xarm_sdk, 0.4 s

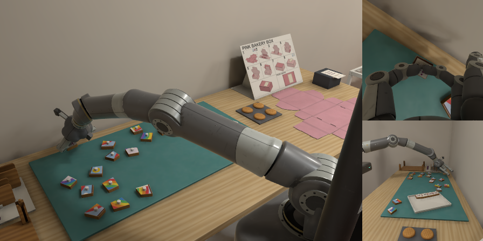R 928 310 65, 62 12 -78, 43 -88 21, 5, tips 0 -17 158, 30 107 171, 0 11 160, -30 111 168. Base. Camera -216 596 806, 70 -51 -51, -59 -81 0
arm.set_servo_cartesian([928.4, 310.4, 64.7, 164.7, -36.3, 35.4])
arm.set_gripper_position(25)
arm.move_thumb(0.0, -17.3, 158.2)
arm.move_index(30.3, 107.0, 170.9)
arm.move_middle(0.0, 10.5, 160.4)
arm.move_ring(-30.3, 111.2, 168.0)
base.move(0.0, 0.0, 0.0)

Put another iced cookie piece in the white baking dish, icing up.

arm.set_servo_cartesian([888.6, 245.8, 88.3, 165.0, -36.4, 47.0])
arm.set_gripper_position(0)
arm.move_thumb(0.0, -13.3, 156.2)
arm.move_index(30.3, 110.8, 168.4)
arm.move_middle(0.0, 5.0, 157.4)
arm.move_ring(-30.3, 103.8, 172.4)
